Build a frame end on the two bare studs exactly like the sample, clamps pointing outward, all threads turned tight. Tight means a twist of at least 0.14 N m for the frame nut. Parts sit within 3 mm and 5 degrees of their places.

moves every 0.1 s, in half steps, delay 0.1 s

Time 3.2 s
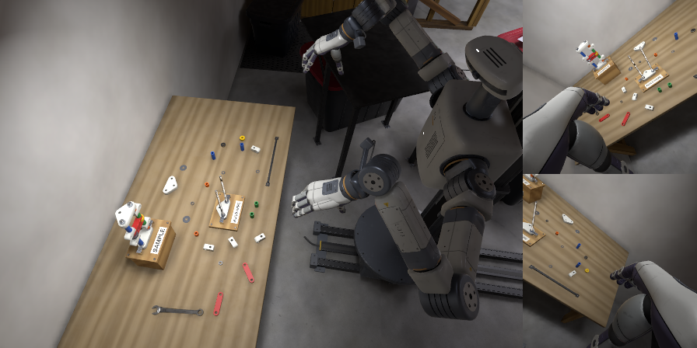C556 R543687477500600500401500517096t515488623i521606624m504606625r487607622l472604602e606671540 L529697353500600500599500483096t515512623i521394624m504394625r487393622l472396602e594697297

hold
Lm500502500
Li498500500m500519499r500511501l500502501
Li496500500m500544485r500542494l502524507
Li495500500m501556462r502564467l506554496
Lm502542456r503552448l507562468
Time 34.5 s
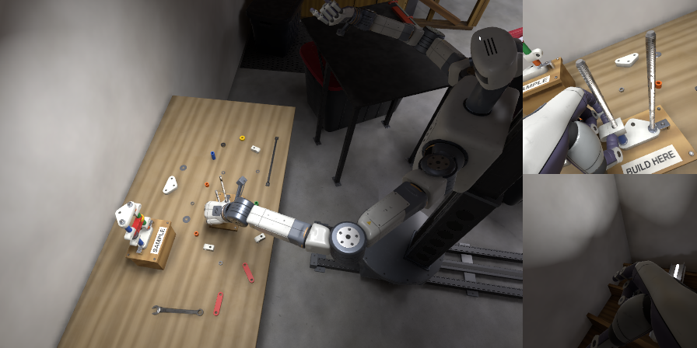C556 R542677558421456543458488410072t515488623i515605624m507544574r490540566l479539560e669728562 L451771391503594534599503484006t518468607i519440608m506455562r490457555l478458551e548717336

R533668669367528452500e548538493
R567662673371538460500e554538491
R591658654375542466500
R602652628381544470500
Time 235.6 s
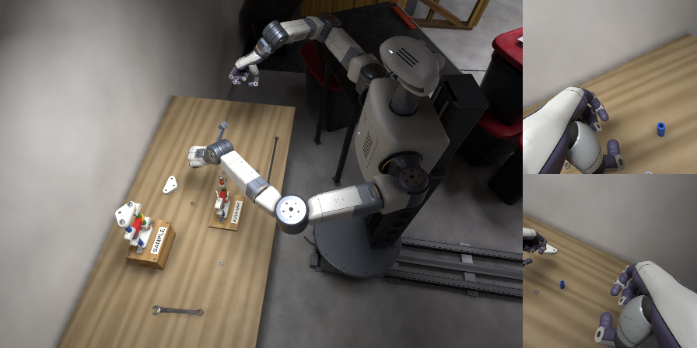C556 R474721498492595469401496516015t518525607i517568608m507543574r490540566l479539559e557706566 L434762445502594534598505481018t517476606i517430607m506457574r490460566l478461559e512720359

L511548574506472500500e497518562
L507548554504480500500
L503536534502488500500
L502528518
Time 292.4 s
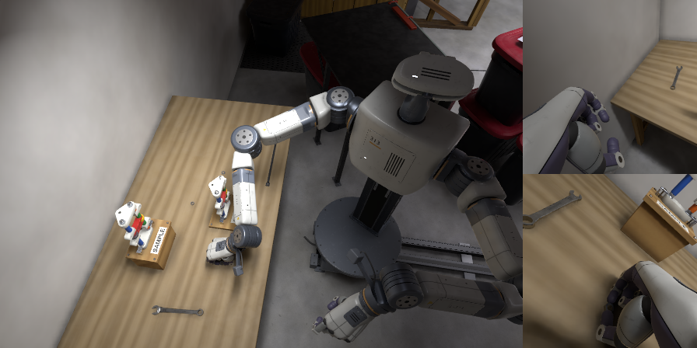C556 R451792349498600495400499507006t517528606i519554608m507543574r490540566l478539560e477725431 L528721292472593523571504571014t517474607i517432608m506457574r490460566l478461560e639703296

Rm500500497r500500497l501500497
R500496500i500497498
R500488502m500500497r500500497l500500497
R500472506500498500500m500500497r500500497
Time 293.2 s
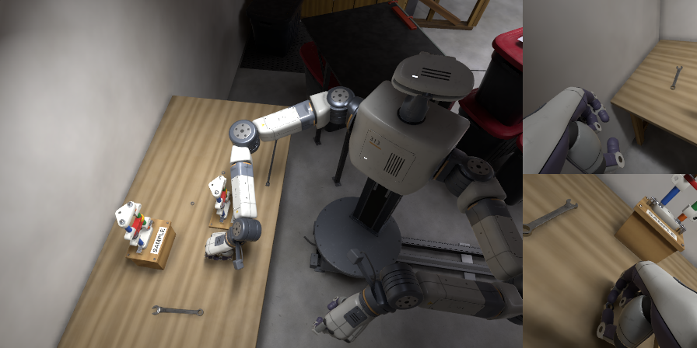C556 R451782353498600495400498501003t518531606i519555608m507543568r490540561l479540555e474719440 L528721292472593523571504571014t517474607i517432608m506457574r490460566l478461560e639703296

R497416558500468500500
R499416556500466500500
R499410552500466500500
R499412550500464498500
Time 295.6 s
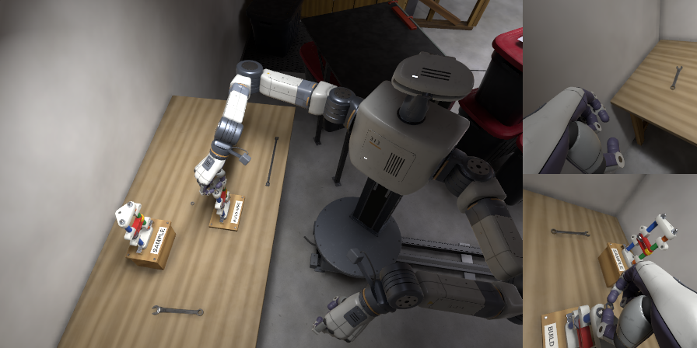C556 R450738392502600494423498436004t518531606i519555608m507544567r490541560l478540554e479705492 L528721293472593523571504571014t517474607i517432608m506457574r490460566l478461560e639703296

R500510502
R500510500
R500510500
R502510500
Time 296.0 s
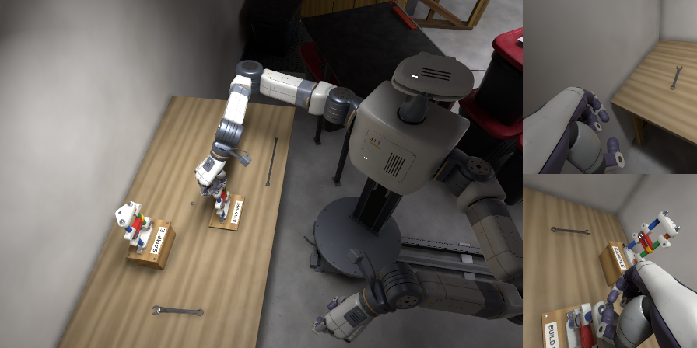C556 R450740392502600494423498436004t518531606i519555608m507544567r490541560l478540554e480706493 L528721293472593523571504571014t517474607i517432608m506457574r490460566l478461560e639703296

R500508500
R500508500
R500508500
hold
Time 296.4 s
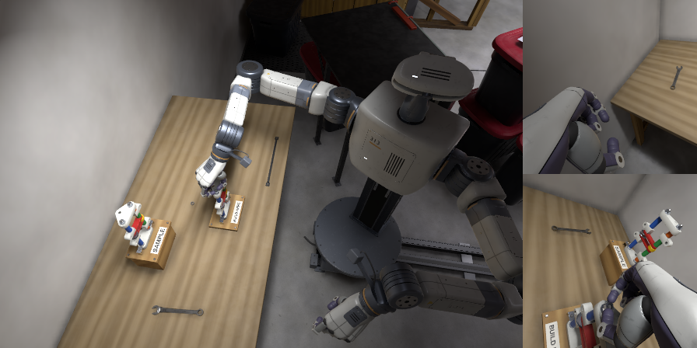C556 R450741392502600494423498436004t518531606i519555608m507544567r490541560l478540554e480706493 L528721292472593523571504571014t517474607i517432608m506457574r490460566l478461560e639703296

hold
Ri500500499m500500501r500500501l500500501
Rt500498500i500504500m500500502r500500502l500500502
Rt499497500i501505500m500500503r500500503
Rt496498500i504503500m500500503r500500503l501500502
Rt493500500i507500500m500500503l501500502
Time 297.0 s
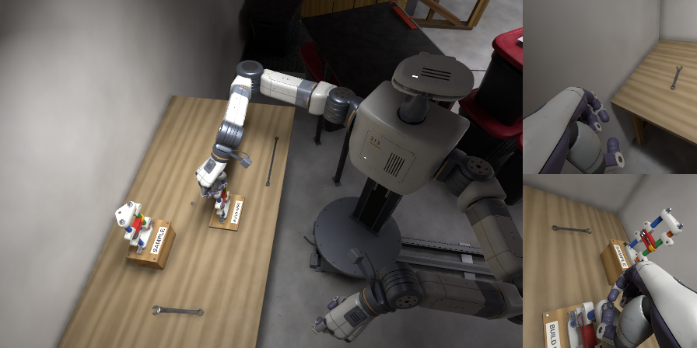C556 R451742393502600494423498436008t517529606i519559608m507544569r490541563l478540556e480706493 L528721292472593523571504571014t517474607i517432608m506457574r490460566l478461560e639703296

Rt492502500i508497500r500500502
Rt494502500m500500502l500500502
Rt498503500i501496500r500500502
Rt502505499i498494499
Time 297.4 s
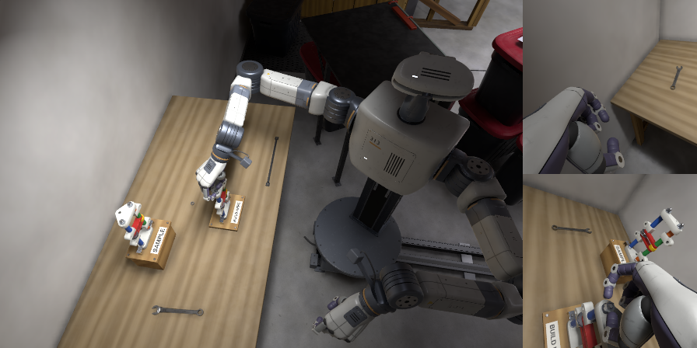C556 R451742393502600494423498436005t509530606i528557608m507544572r490541565l478540559e480706493 L528721292472593523571504571014t517474607i517432608m506457574r490460566l478461560e639703296

Rt504506499i496493498m500500501
Ri497495499
Rt504503500i497497499
Rt504502499r500500501l500500501
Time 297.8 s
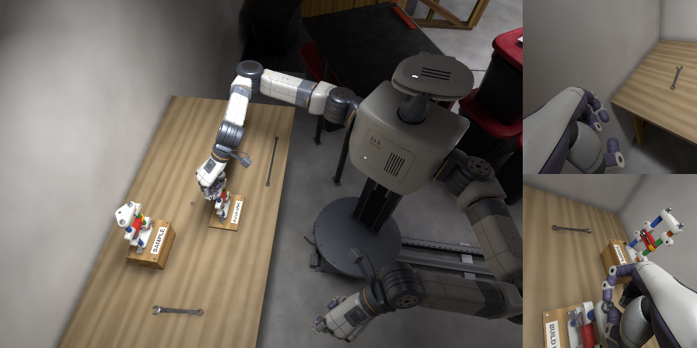C556 R451742393502600494423498436000t510534606i526553608m507544573r490541566l478540559e480706493 L528721293472593523571504571014t517474607i517432608m506457574r490460566l478461560e639703296

Rt505501499i496497498m500501501
Rt505501498
Rt506501498i496497497
Rt506501498i497497497
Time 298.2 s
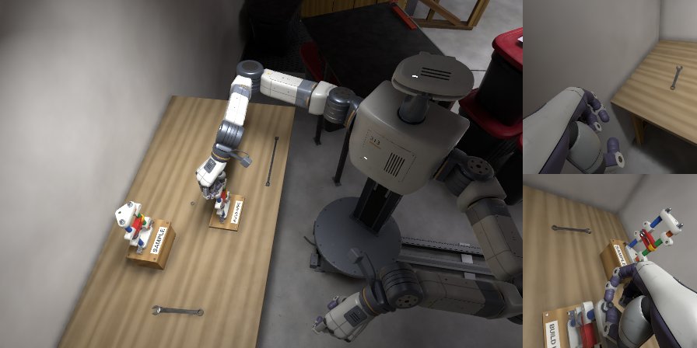C556 R451742393502600494423498436001t513533607i523555609m507545574r490541567l478540560e480706493 L528721293472593523571504571014t517474607i517432608m506457574r490460566l478461560e639703296

hold
Rt504502498i499496498
Rt502498499i499500499
Rt501496499i499503499
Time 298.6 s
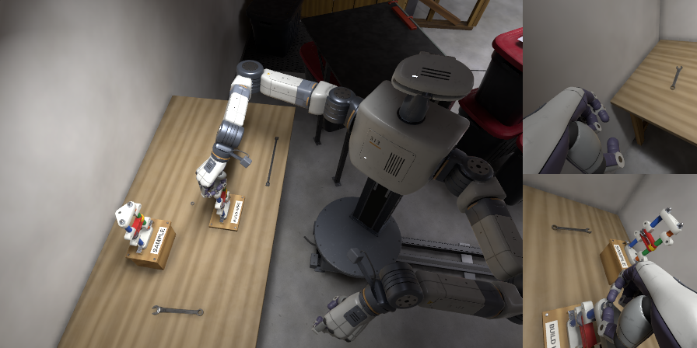C556 R451742393502600494423498436003t518532607i519556608m507545574r490541567l478540560e480706493 L528721293472593523571504571014t517474607i517432608m506457574r490460566l478461560e639703296

R500500496i499504499
Rt498498500i502503500
Rt494500500i506501500
Rt491501500i509498500
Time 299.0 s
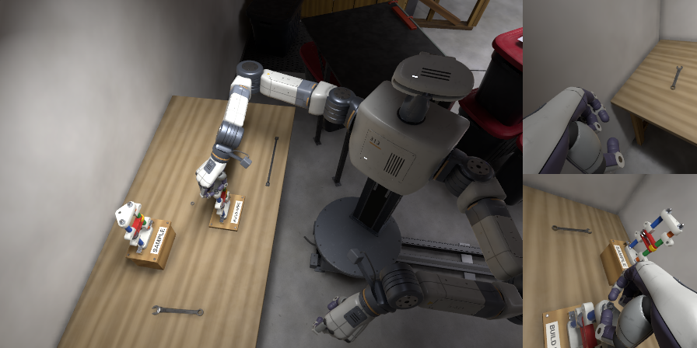C556 R451742392502600494423498436009t518529606i519560608m507545574r490541567l478540560e480706493 L528721292472593523571504571014t517474607i517432608m506457574r490460566l478461560e639703296

Rt491502500i507497500
Rt495503500i503496500
Rt500504499i499494499
Rt503506499i496493499
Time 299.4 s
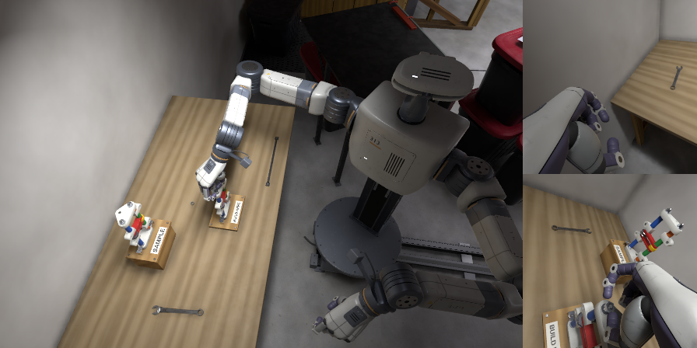C556 R450742392502600494423498436004t508531606i527556608m507545574r490541567l478540560e480706493 L528721292472593523571504571014t517474607i517432608m506457574r490460566l478461560e639703296

Rt504505500
Rt504503499
Rt504503499i497497498
Rt505502498
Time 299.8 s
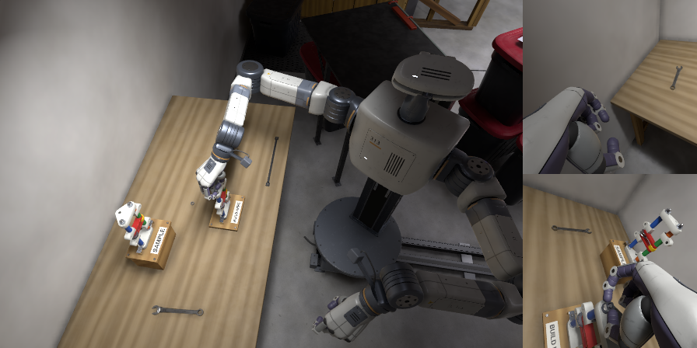C556 R451742393502600494423498436001t510534607i525553609m507545574r490541567l478540560e480706493 L528721293472593523571504571014t517474607i517432608m506457574r490460566l478461560e639703296

Rt505502498i496497497
Rt506501498
Rt506501498i496496497
Rt506502498
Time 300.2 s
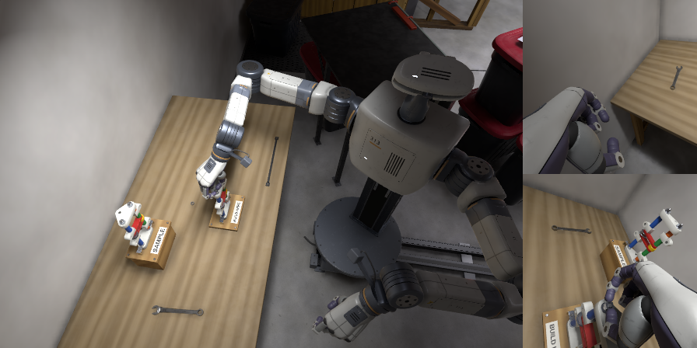C556 R451742393502600494423498436002t514533607i522555609m507545574r490541567l478540560e480706493 L528721293472593523571504571014t517474607i517432608m506457574r490460566l478461560e639703296

Rt505502498
Rt503498499i500499499
Rt502497499i500502499
Rt501496499i499504499
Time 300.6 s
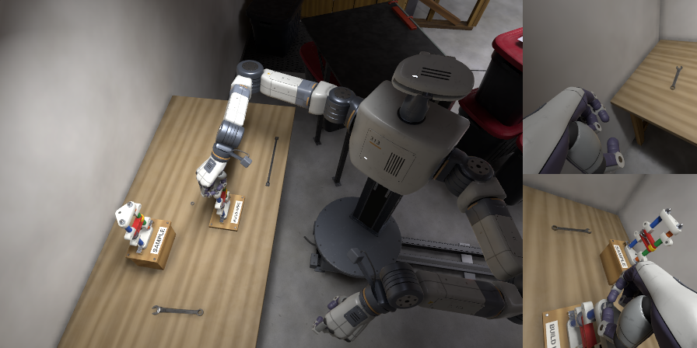C556 R451742393502600494423498436004t518531607i519556608m507545574r490541567l478540560e480706493 L528721293472593523571504571014t517474607i517432608m506457574r490460566l478461560e639703296

Rt499497500i500504500
Rt495499500i504502500
Rt492501500i508499500
Rt491502500i509497500
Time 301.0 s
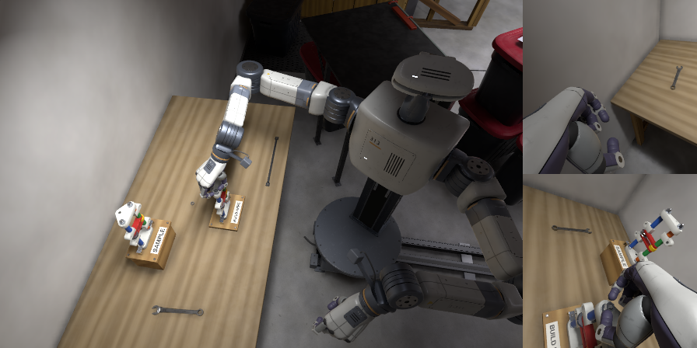C556 R451742392502600494423498436009t516528606i521560608m507545574r490541567l478540560e480706493 L528721292472593523571504571014t517474607i517432608m506457574r490460566l478461560e639703296

Rt494503500i505496500
Rt498504499i500495499
Rt502506499i497494499
Rt504506499i496493499
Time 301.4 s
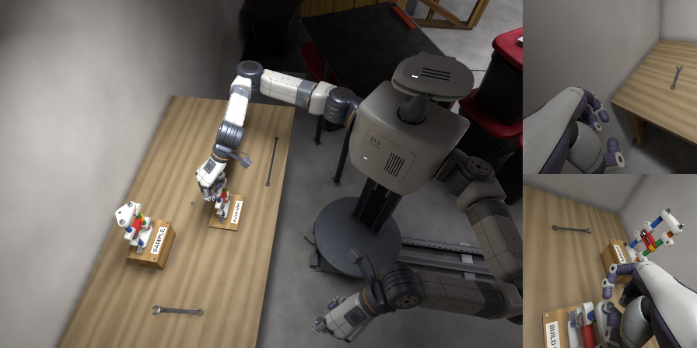C556 R450742392502600494423498436004t509531606i527556608m507545574r490541567l478540560e480706493 L528721292472593523571504571014t517474607i517432608m506457574r490460566l478461560e639703296

Rt504504499i497496499
Rt504503499
Rt504502499
Rt505501499i497497498
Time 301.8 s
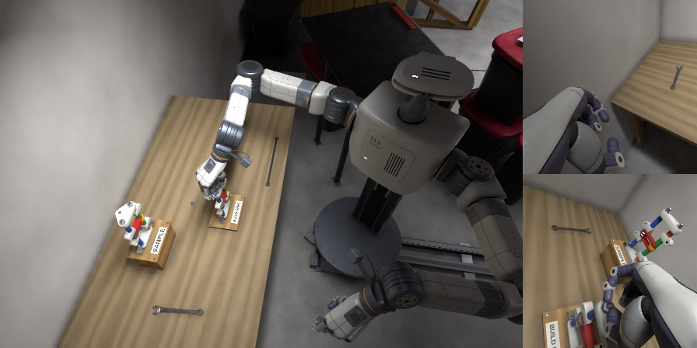C556 R451742393502600494423498436000t511534607i525553609m507545574r490541567l478540560e480706493 L528721293472593523571504571014t517474607i517432608m506457574r490460566l478461560e639703296

Rt505501498i496497497
Rt506501498
Rt506501498i497497497
Rt505502498i498496498
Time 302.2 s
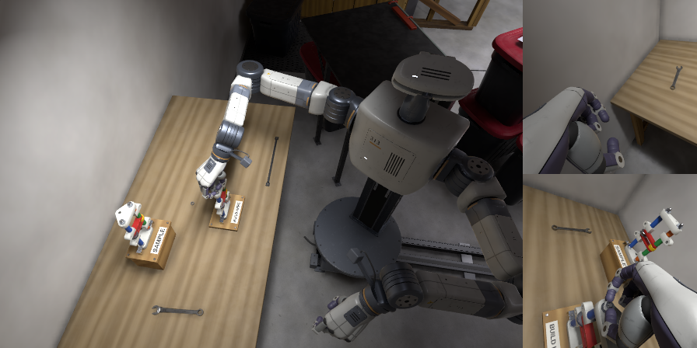C556 R451742393502600494423498436002t514533607i521555609m507545574r490541567l478540560e480706493 L528721293472593523571504571014t517474607i517432608m506457574r490460566l478461560e639703296

Rt504502498
Rt502498499i499501499
Rt501496499i499504499
Ri500504499
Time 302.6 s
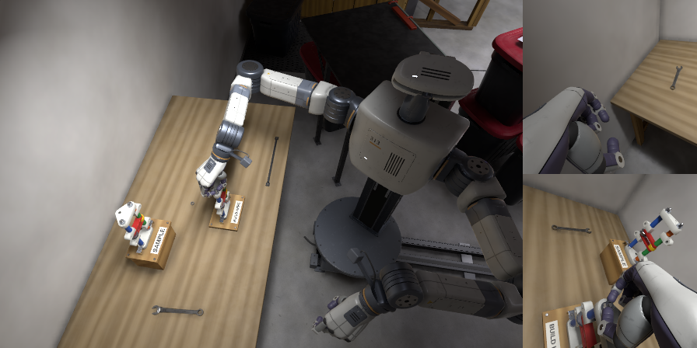C556 R450742393502600494423498436004t518531607i518556608m507545574r490541567l478540560e480706493 L528721293472593523571504571014t517474607i517432608m506457574r490460566l478461560e639703296

Rt497498500i502503500
Rt493500500i506500500
Rt490501500i509497500
Rt492502500i507496500
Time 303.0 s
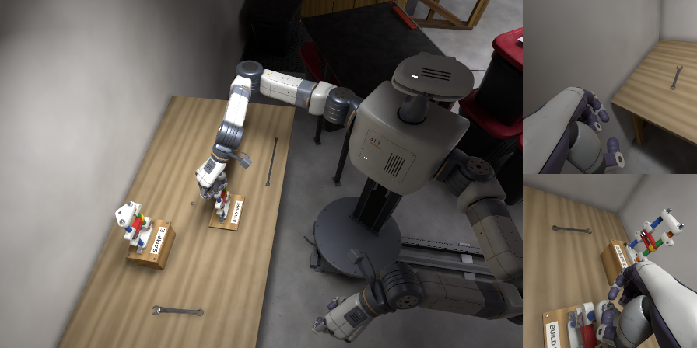C556 R451742392502600494423498436008t514529606i522559608m507545574r490541567l478540560e480706493 L528721292472593523571504571014t517474607i517432608m506457574r490460566l478461560e639703296

Rt497503500i503495500
Rt501505499i498494499
Rt503506499i496494498
Rt504504499
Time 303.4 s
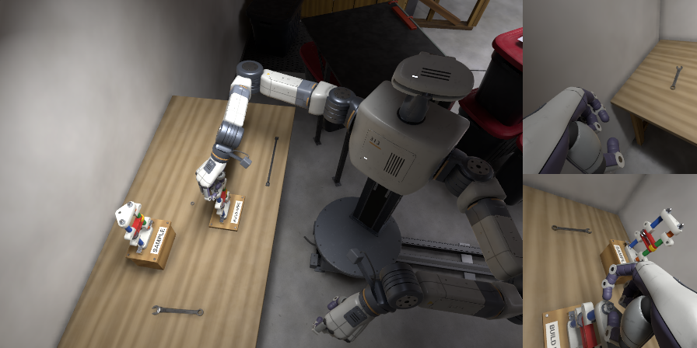C556 R451742393502600494423498436002t509533606i526553608m507545574r490541567l478540560e480706493 L528721293472593523571504571014t517474607i517432608m506457574r490460566l478461560e639703296

Rt504503499
Rt504502499i497497498
Rt505501499
Rt506501498i496497497
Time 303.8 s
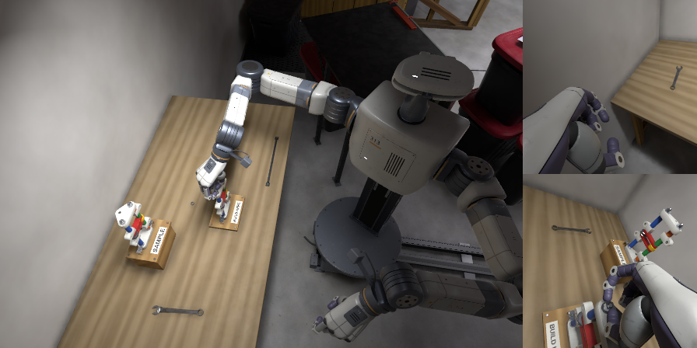C556 R451742393502600494423498436000t510534607i525554609m507545574r490541567l478540560e480706493 L528721293472593523571504571014t517474607i517432608m506457574r490460566l478461560e639703296

Rt506501498i496496497
Rt506502498i496496497
Rt505502498
Ri499496498
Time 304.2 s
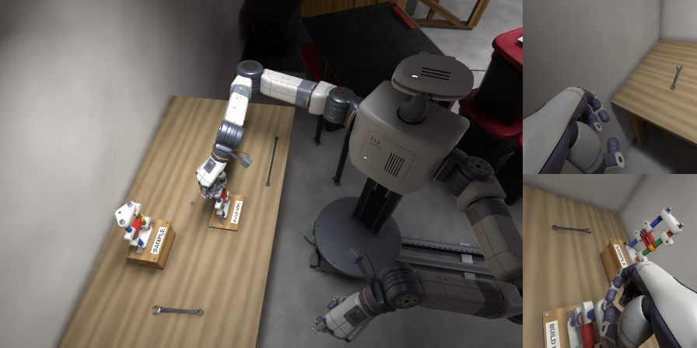C556 R451742393502600494423498436003t516533607i520556609m507545574r490541567l478540560e480706493 L528721293472593523571504571014t517474607i517432608m506457574r490460566l478461560e639703296

Rt502502498
Rt501499498i500499498
Rt501497499i500503499
Rt501496499i500504499
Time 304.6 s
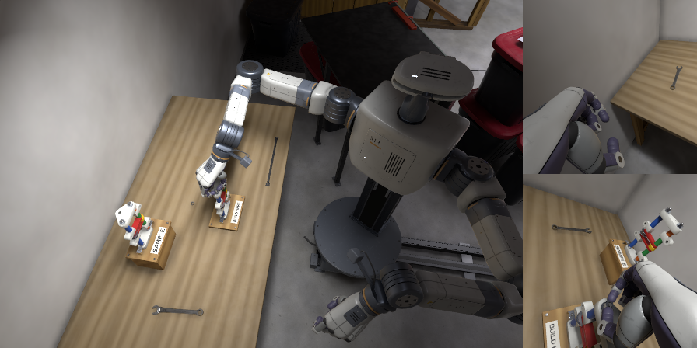C556 R451742393502600494423498436003t518532607i518556609m507545574r490541567l478540560e480706493 L528721293472593523571504571014t517474607i517432608m506457574r490460566l478461560e639703296

hold
Rt500498500
Rt499499500
hold
Rt500501500i500501500
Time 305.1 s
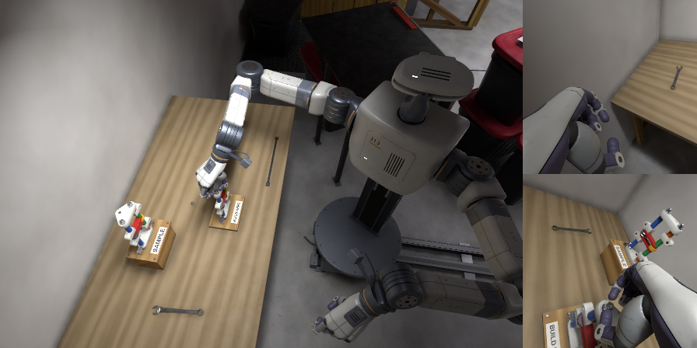C556 R450742392502600494423498436010t519528606i519560608m507545574r490541567l478540560e480706493 L528721292472593523571504571014t517474607i517432608m506457574r490460566l478461560e639703296

Rt499502500i499504500m499499500r500500499l500499500
Rl501499500
Rt499502500i499502500
R502500502498500502500m500499500
R502498504496500502500t500502500
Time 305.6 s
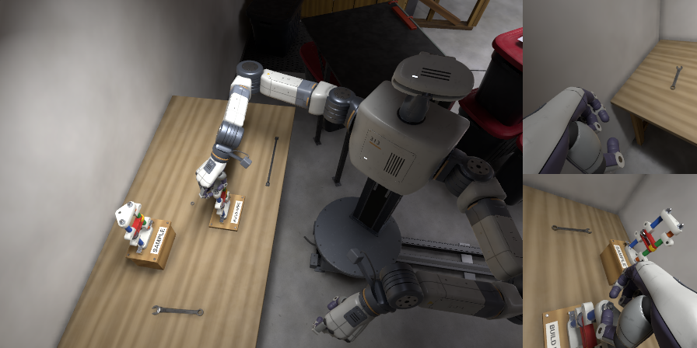C556 R451742392502600494423498436009t518530606i518563608m506544574r490540566l479539560e480706493 L528721292472593523571504571014t517474607i517432608m506457574r490460566l478461560e639703296

R502498504494500502500
R502498504
Rt500500501
Rt500499500
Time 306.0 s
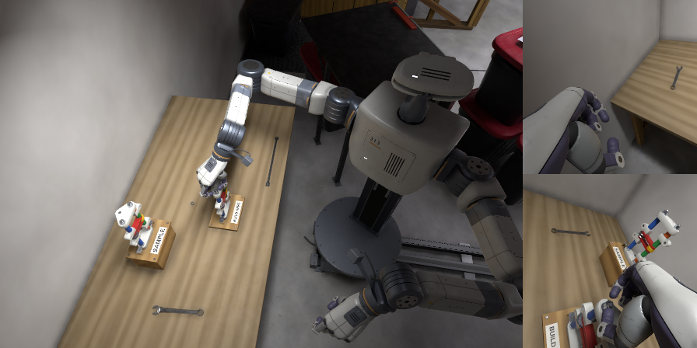C556 R451742393501600491423495436007t518531606i518563608m506544574r490540566l479539560e481707495 L528721293472593523571504571014t517474607i517432608m506457574r490460566l478461560e639703296

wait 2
Rt500505500i501495500
Rt500505500
Ri501495500
Rt500499500i500495500
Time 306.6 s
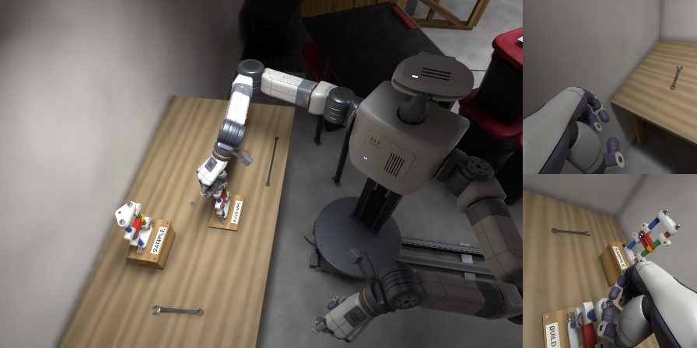C556 R451742393501600491423495436002t518534606i519559608m506543574r490540566l479539560e481707495 L528721293472593523571504571014t517474607i517432608m506457574r490460566l478461560e639703296

Ri500499499l500500499
R500500500t500500499i500498498m500500498r500500498l500500498
Rm500500497r500500497l500500497
Rt500503499i500497499m500500497r500500497
Rm500500497r500500497l501500497
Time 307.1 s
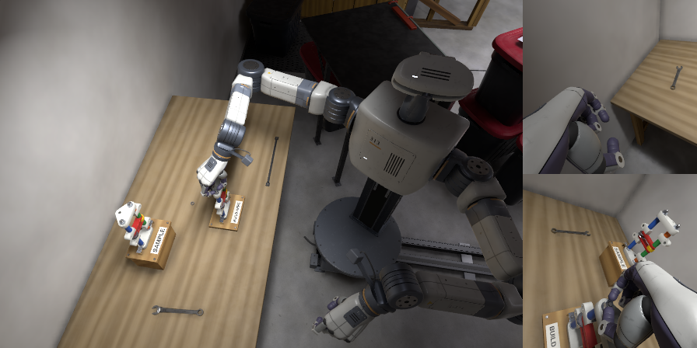C556 R451741393501600491423495436002t517534606i518558608m506544572r490540563l479539557e481706495 L528721292472593523571504571014t517474607i517432608m506457574r490460566l478461560e639703296

Rm500500497r500500497
Rm500500497l500501498
Ri501496498m500500497r500501498
Rl500501499
hold
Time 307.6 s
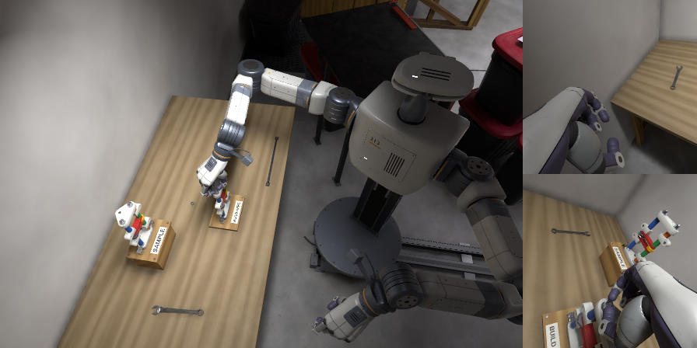C556 R451741393501600491423495436002t517534606i519558608m506544567r490541560l478541554e481706495 L528721292472593523571504571014t517474607i517432608m506457574r490460566l478461560e639703296

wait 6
Ri500499499m500500501r500500501l500500501
Rt500498500i500504500m500500502r500500502l500500502
Ri501505500m500500503r500500503
R500500500498500500500t496498500i504503500m500500503r500500503l500500502
Rt492500500i507500500m500500503l501500502
Rt490501500i509497500r500500502
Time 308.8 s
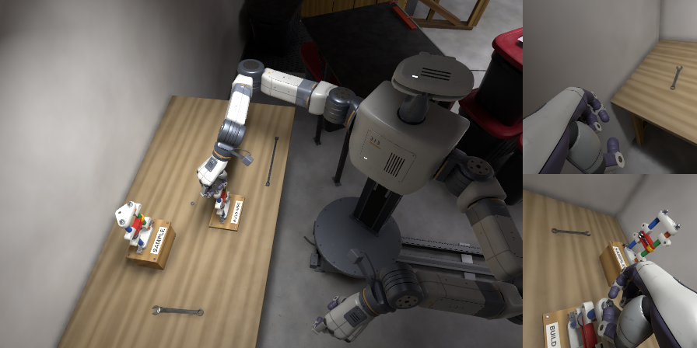C556 R451742393501600491423495436005t515532606i521562608m506543570r490541563l478541557e481707496 L528721292472593523571504571014t517474607i517432608m506457574r490460566l478461560e639703296

Rt493502500i506496500m500500502l501500502
Rt497503500i502495500r500500502
Rt502505499i498494499
Rt504506499i496494499m500500501
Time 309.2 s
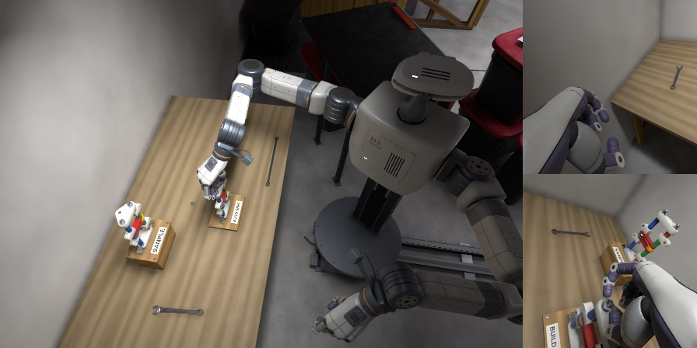C556 R451741393501600491423494436002t507534606i528558608m506543572r490541565l479541559e481707496 L528721292472593523571504571014t517474607i517432608m506457574r490460566l478461560e639703296

Rt505504500
Ri497497499
Rt504503499i497497498m500501501
Rt505503498i497497498r500500501l500500501
